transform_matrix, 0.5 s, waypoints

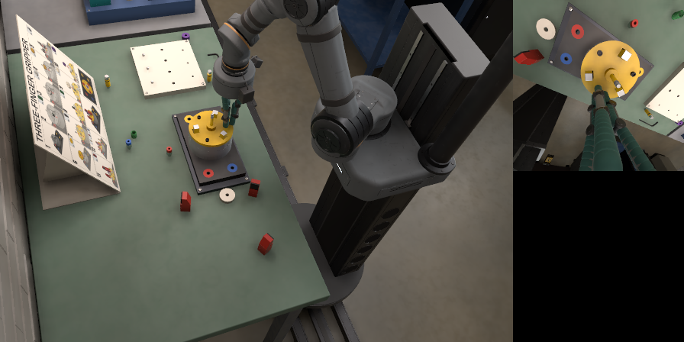R 344 -162 114, 0 0 -100, 96 -29 0, 8. Base. Camera 679 626 1138, -28 -49 -82, -93 33 12
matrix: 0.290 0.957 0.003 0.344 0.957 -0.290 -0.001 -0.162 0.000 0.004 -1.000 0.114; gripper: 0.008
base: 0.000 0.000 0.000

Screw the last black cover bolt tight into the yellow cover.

matrix: 0.876 0.483 0.000 0.344 0.483 -0.876 -0.004 -0.162 -0.002 0.004 -1.000 0.114; gripper: 0.000
